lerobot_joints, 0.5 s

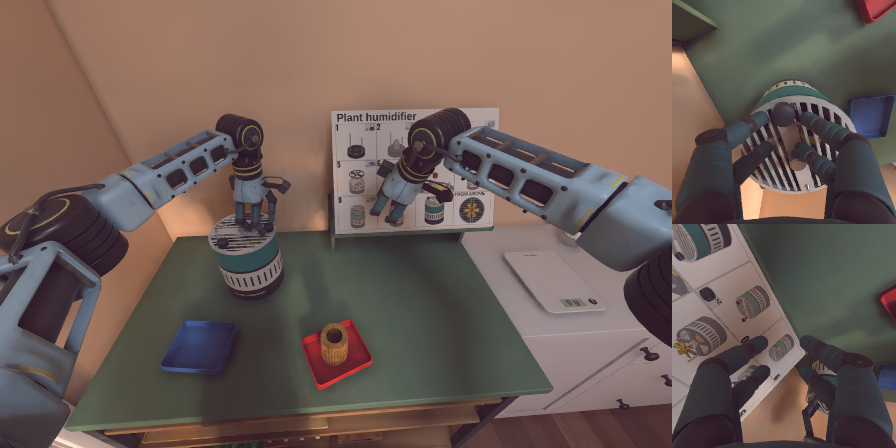R joints 102 6 -94 58 -85 66 58, 632 55 1086, 37 31 -88, -93 14 -34, 32, tips 19 -24 131, 19 24 131, -19 24 131, -19 -24 131. L joints 88 47 -79 67 -96 98 -158, 575 347 1017, 0 1 -100, -100 -5 0, 32, tips 19 24 131, 19 -24 131, -19 -20 130, -19 20 130. Torso joints 713. Base. Head 16 39. Camera 138 25 1424, 75 22 -63, 28 -96 0
{"right_j1.pos": 101.8, "right_j2.pos": 6.1, "right_j3.pos": -94.1, "right_j4.pos": 58.4, "right_j5.pos": -85.0, "right_j6.pos": 65.6, "right_j7.pos": 58.1, "right_grip.pos": 29, "right_thumb_x.pos": 18.6, "right_thumb_y.pos": -24.1, "right_thumb_z.pos": 131.1, "right_index_x.pos": 18.6, "right_index_y.pos": 24.1, "right_index_z.pos": 131.0, "right_middle_x.pos": -18.6, "right_middle_y.pos": 24.2, "right_middle_z.pos": 131.2, "right_ring_x.pos": -18.6, "right_ring_y.pos": -23.7, "right_ring_z.pos": 130.8, "left_j1.pos": 87.8, "left_j2.pos": 46.8, "left_j3.pos": -78.7, "left_j4.pos": 66.5, "left_j5.pos": -95.6, "left_j6.pos": 98.4, "left_j7.pos": -157.8, "left_grip.pos": 29, "left_thumb_x.pos": 18.5, "left_thumb_y.pos": 24.1, "left_thumb_z.pos": 131.1, "left_index_x.pos": 18.6, "left_index_y.pos": -24.3, "left_index_z.pos": 131.3, "left_middle_x.pos": -18.6, "left_middle_y.pos": -20.3, "left_middle_z.pos": 130.0, "left_ring_x.pos": -18.6, "left_ring_y.pos": 20.4, "left_ring_z.pos": 130.1, "t1.pos": 712.5, "forward.pos": 0.0, "left.pos": 0.0, "turn_left.pos": 0.0, "pan.pos": 16.1, "tilt.pos": 38.7}

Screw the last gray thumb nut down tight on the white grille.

{"right_j1.pos": 101.8, "right_j2.pos": 6.1, "right_j3.pos": -94.1, "right_j4.pos": 58.5, "right_j5.pos": -85.0, "right_j6.pos": 65.6, "right_j7.pos": 58.1, "right_grip.pos": 29, "right_thumb_x.pos": 18.6, "right_thumb_y.pos": -24.1, "right_thumb_z.pos": 131.1, "right_index_x.pos": 18.6, "right_index_y.pos": 24.2, "right_index_z.pos": 131.0, "right_middle_x.pos": -18.6, "right_middle_y.pos": 23.4, "right_middle_z.pos": 130.7, "right_ring_x.pos": -18.6, "right_ring_y.pos": -23.3, "right_ring_z.pos": 130.6, "left_j1.pos": 89.6, "left_j2.pos": 46.4, "left_j3.pos": -78.2, "left_j4.pos": 66.1, "left_j5.pos": -95.3, "left_j6.pos": 100.5, "left_j7.pos": -157.9, "left_grip.pos": 29, "left_thumb_x.pos": 18.4, "left_thumb_y.pos": 23.9, "left_thumb_z.pos": 131.2, "left_index_x.pos": 18.6, "left_index_y.pos": -24.3, "left_index_z.pos": 131.2, "left_middle_x.pos": -18.6, "left_middle_y.pos": -23.9, "left_middle_z.pos": 131.0, "left_ring_x.pos": -18.6, "left_ring_y.pos": 23.1, "left_ring_z.pos": 131.4, "t1.pos": 712.5, "forward.pos": 0.0, "left.pos": -0.1, "turn_left.pos": 0.0, "pan.pos": 16.1, "tilt.pos": 38.7}
